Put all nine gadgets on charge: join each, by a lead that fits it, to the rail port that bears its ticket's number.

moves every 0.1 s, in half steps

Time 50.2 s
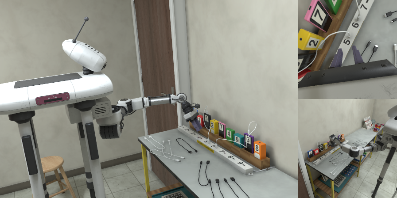C515 R561677707541589479454500411031e448628712

R483494486510440526503e509422492
R484494484508440528500e523424487
R483496482505440531500e535432482
R483498482503440530500e542444480
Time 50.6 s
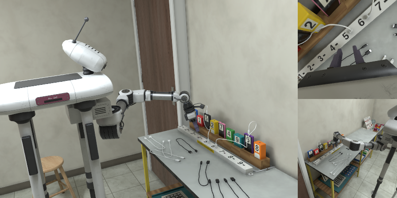C515 R557676704527596499494500400034e451613710

R483498482498440531500e547456479
R483500482495440530500e549464478
R483500480493440529500
R483500480491440529500
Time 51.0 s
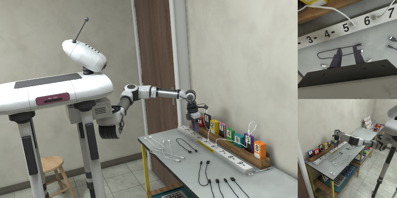C515 R554676700506600503536500407034e461606706

R484500478487440527500
R483502480483440526500e531502489
R481502479482440524500e523504493
R483500480479440520500e516506497
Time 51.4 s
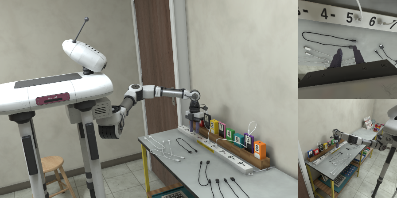C515 R551676696490599490571500430034e467606703

R483504480477440520500
R483504480474440517500
R484504478472440514500
R484504478471440512500e470518515
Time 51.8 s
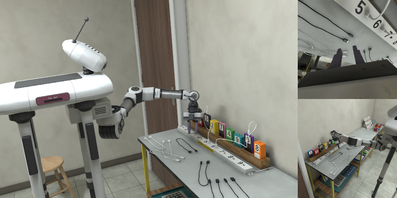C515 R547676691488594468594500465034e466609705

R485506481472440508500
R485510481471440505500
R485512481470440503500
R485514481469440498500e426524522
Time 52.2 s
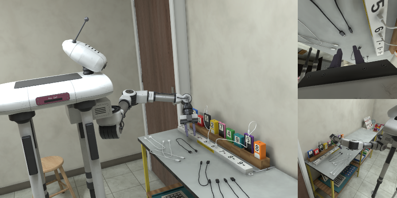C515 R545678688501586449600500501034e456614709

R485526481470442495500
R485542482473446493500
R489560488479458493500
R496570494
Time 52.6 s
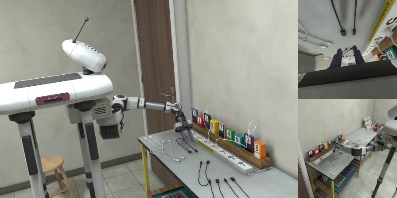C515 R542688684526575439592500540034e440622712

R499566497e497538503
R500548500e508518501
R499528502e506508500
hold
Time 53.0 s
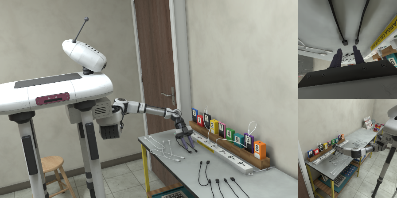C515 R542696684527574439592500540034e440627713

hold
hold
hold
R499510497
R496520494500498500500
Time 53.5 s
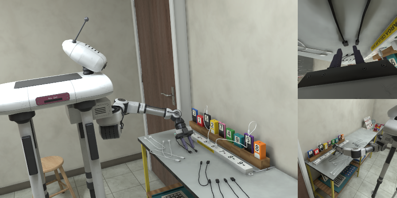C515 R542698684527575439592500540034e441628713

R496528494
R498528499500500500466
R500518500500500500500
hold
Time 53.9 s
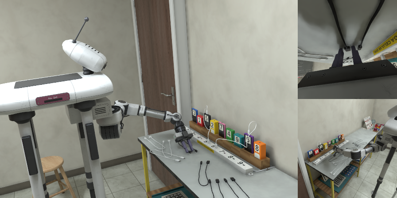C515 R541702683527574439592500540019e440631713

hold
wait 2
R502498501
R502484501
R501462503
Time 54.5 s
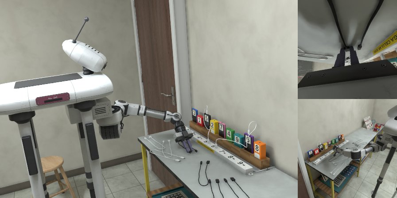C515 R542701683527575439592500540016e440630713

R499428510504504501500e501452498
R499406523511512504500e510432495
R499414550525526508500e539424490
R500442578536540512500e560432484
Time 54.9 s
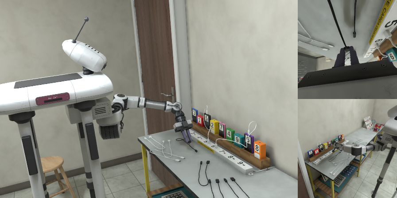C515 R541685688520580444595499532016e442618712

R499464594545548510500e565444481
R500476599548548507500e559450479
R497482600549548503500
R499486601549548499500
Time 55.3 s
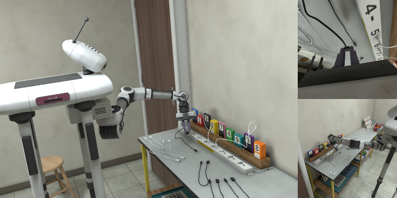C515 R541679707501595468600499500016e454608708

R499492601548550495500
R499494601549548493500e501472492
R499494601548548488500e485472495
R500494599545548483500e468478500
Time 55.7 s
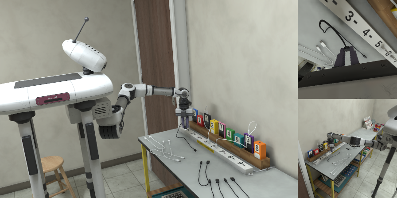C515 R541677727500600501594500466016e455603707

R501496599543548478500e452490505
R501496599542548476500e443500509
R501496599539548471500e433512512
R500498599538548468500e425528516
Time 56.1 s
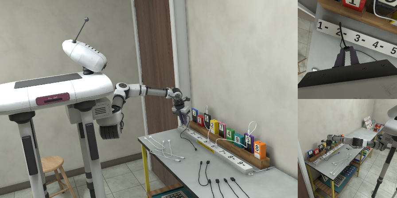C515 R541677747521594525577500436016e444603708

R500500599535548465500e423544517
R500504597531548464500e425566518
R501508595526548460500e431594518
R500518590521544461500e445616514
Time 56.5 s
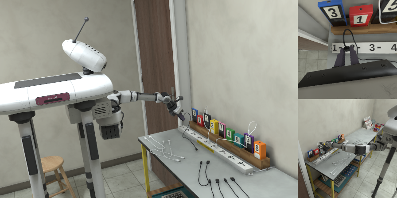C515 R541677766553579531551500414016e430615711

R498536571516532470500
R498550544509518480500
R501548517503508490500
R500534506
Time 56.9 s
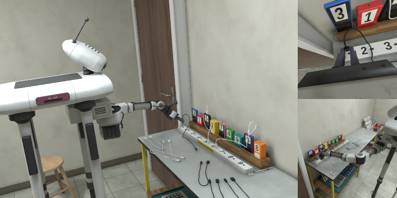C515 R541685777569567527536500407016e426634712

R500516500
R501508498500500500500
hold
R500500500
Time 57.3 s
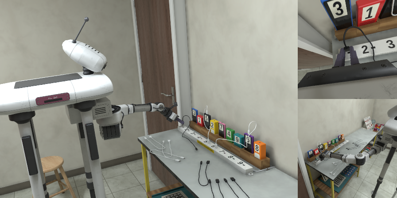C515 R541687777569567527536501407016e426636712

hold
hold
hold
hold
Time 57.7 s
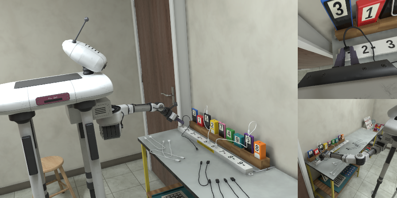C515 R541687777569567527536500407016e426636712

hold
hold
hold
R499508497
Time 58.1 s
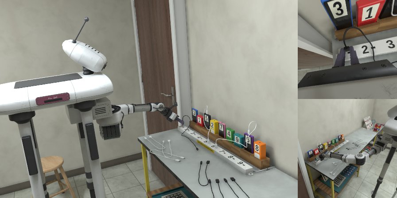C515 R541687777569567527536500407016e426636712

R499516496
R499518497
R498516499e502502501
R498514499
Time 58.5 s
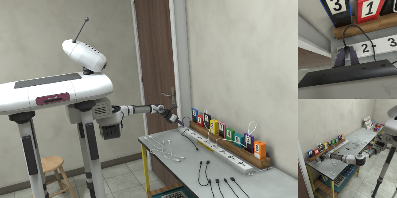C515 R541691776569567527536500407016e426637712

R500516500
R500518500
R500524500
R500530500
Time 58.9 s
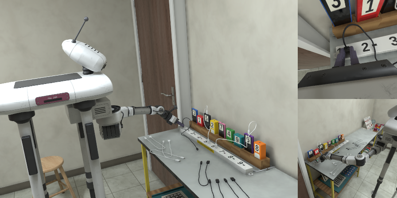C515 R541693776570566527536500407016e426639712

R500534500
R500530500
R500528500
R500514500
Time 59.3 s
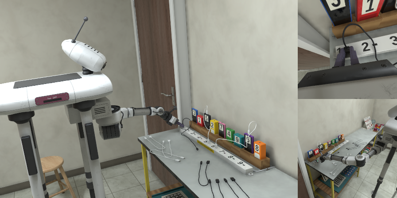C515 R541693776571565528536500407016e426640712

R500500500
R500496500
hold
hold
R500496500500500500514
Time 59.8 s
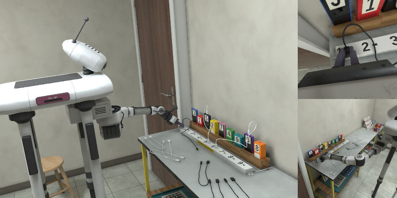C515 R541693776569567527536500407016e426639712

hold
hold
hold
hold
hold
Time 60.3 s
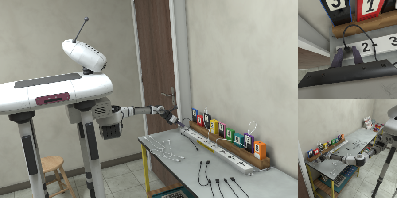C515 R541692776569567527536500407030e426639712

R492496498e490488499
R482484492
R463462484
R443442473499498504500
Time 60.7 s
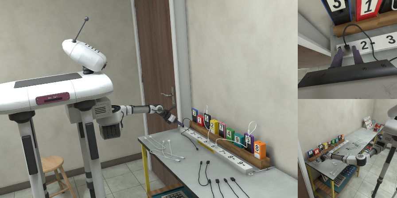C515 R537689775569567527536500407030e422636712

R444434452494488513500e447406489
R466444424485474527500e491364489
R495462406479464539500
R512476405473458544500
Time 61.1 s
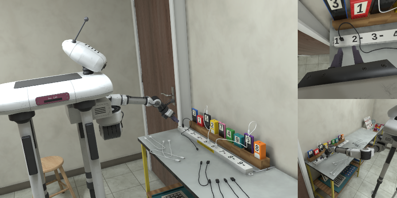C515 R530678761553579530550500413030e418613709

R520486406469456543500e592432494
R524492407466456539500e599468499
R528494406465458537500e601488499
R530496407461458536500e604496496
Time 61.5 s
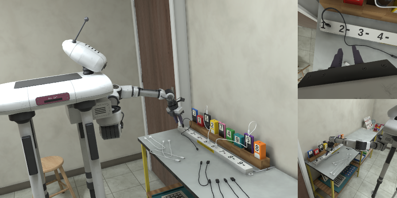C515 R534676743521595522574500432030e436604709

R532498407458458533500e604502492
R533500410455456528500
R533502412454458525497
R533502412453458521500
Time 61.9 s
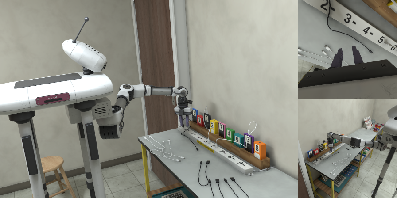C515 R540676725498600495591500458030e455606707

R533504410452458518500e557536493
R535506411451458514500e544538495
R535510411451458509500e527546500
R535516412449458507500e511556506
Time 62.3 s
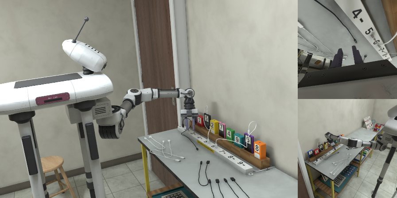C515 R548677707495592461599500486030e464614707

R533528418451458503500e494564511
R531548424454462498500e487568513
R522568444467472498500
R511576472484486499500
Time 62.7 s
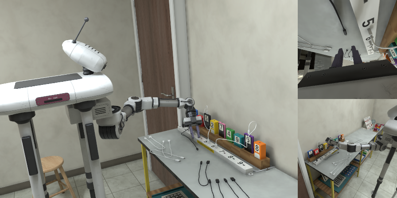C515 R554686692507576436599500512027e463627709

R502566492
R498548499
R499526502501500498500
hold
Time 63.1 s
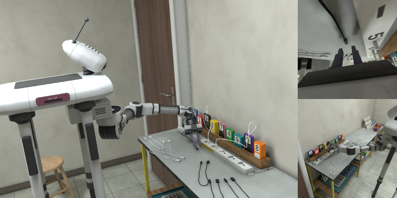C515 R554696691509575434599500514027e463634709

hold
hold
R500510500
R498520499
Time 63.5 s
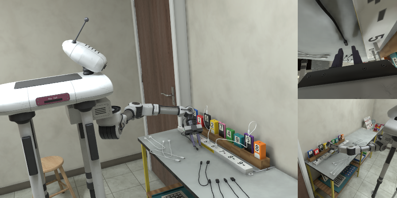C515 R554697691509575434599500514027e463635709

R498530499
R499530502500500500473
R500522500
hold
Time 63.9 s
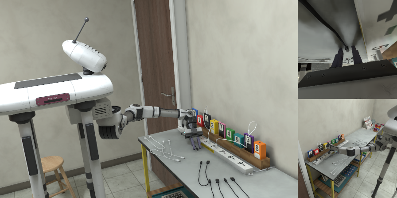C515 R554702691509575434599500514024e464638708

hold
hold
hold
R500498500e500492500
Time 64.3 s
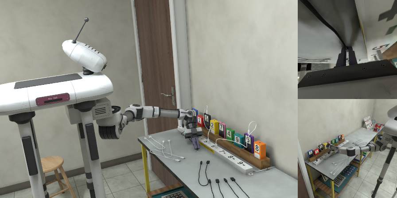C515 R554702691509575434599500514009e463638708

R500484500e497484501
R500462500e495474503
R502424501e492458504
R501392503e495440503
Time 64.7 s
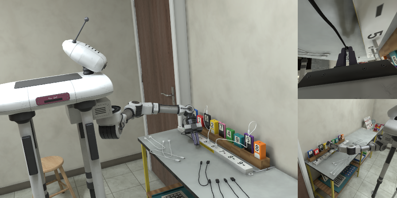C515 R554691691509575434599500514009e463633709

R502376513508506502500
R505378531516516501500
R511398556531528502500
R512422580544538500500e564426464
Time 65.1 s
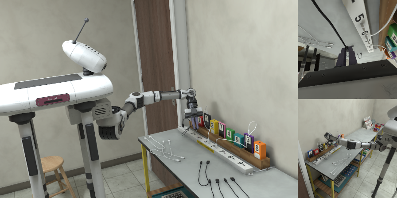C515 R555669700501584446600500501009e467619706

R515442591551544498500e560432458
R515456595555546493500
R515472595554544488500
R515480597553544486500
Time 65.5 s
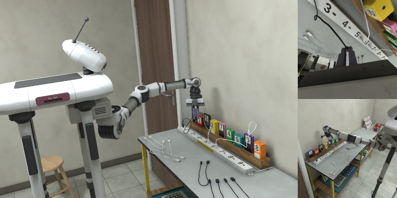C515 R558661718494598480595499470009e477607700

R514484599550544481500
R516484600550546476500e473470506
R516488600548546474500e456474513
R519488599545546471500e446484518
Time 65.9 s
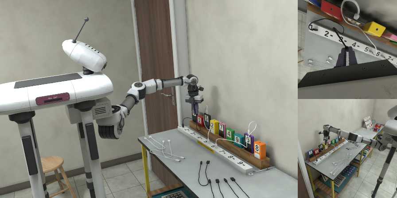C515 R561658738509599513581500441009e472602700

R519492597541544465500e434498527
R520492595540544462500
R518496592536544459500
R521498591533546456500
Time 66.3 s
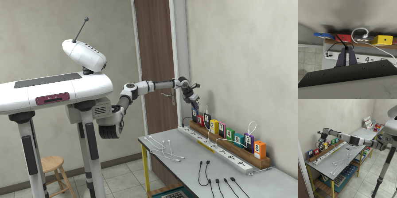C515 R565656754536589529562501422009e459604706

R523506585527544454500
R527514574523542455500e455586528
R529534541517530468500e476572515
R529548507511516480500
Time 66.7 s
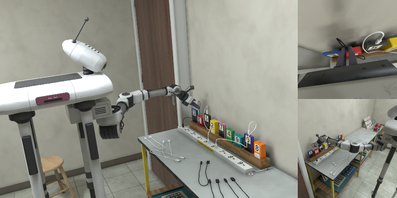C515 R570660768568569527537501407009e451618711

R524546485
R515532486
R507514492
hold
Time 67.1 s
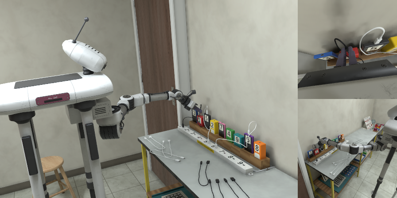C515 R573665766569567527536501407009e451623711

hold
R500502500
hold
hold
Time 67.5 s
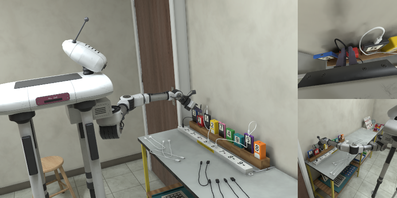C515 R573665766569567527536501407009e452623711

R499508502
R499514504499500497500
R499518502
R499516502
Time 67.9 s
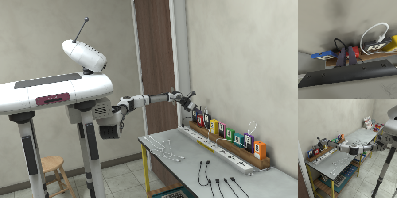C515 R573668766570566527536500407009e451625711

R500514500
R500514500
R500520500
R500526500
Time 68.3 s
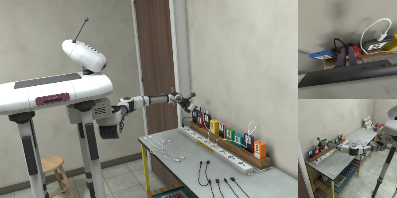C515 R573670766571565527536500407009e451626712

R500534500
R500538500
R500538500
R500528500
